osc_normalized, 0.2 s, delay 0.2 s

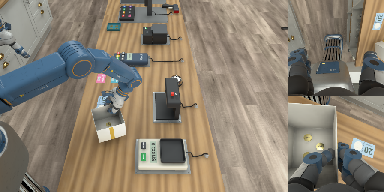R 361 -499 126, -6 54 -84, 96 27 11, 0, tips 0 -12 115, 15 7 119, -15 7 119. L 441 -77 384, 0 0 -100, 0 -100 0, 115, tips 0 72 116, 15 -71 117, -15 -71 117. Camera -382 -671 964, 70 1 -71, 0 -100 0

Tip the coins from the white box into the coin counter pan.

[-0.012, -0.030, 0.052, -0.096, -0.029, -0.028, 1.00, 0.000, 0.000, 0.000, 0.000, 0.000, 0.000, 0.000, 0.000, 0.000, 0.000, 0.000, 0.000, 0.000, 0.000, 0.000, -1.00, 0.000, 0.000, 0.000, 0.000, 0.000, 0.000, 0.000, 0.000, 0.000]
